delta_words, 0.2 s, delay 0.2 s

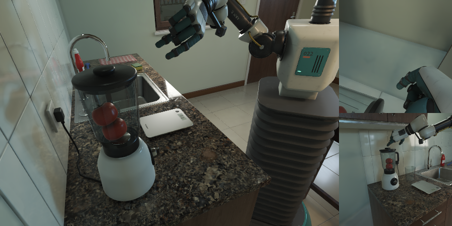R -15 110 474, -85 48 -21, 27 5 -96, 57, tips 15 -2 125, 15 96 125, 6 43 74, -10 41 66, -21 39 60. Camera 518, -3 52 85, 100 5 0

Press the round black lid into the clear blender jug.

done
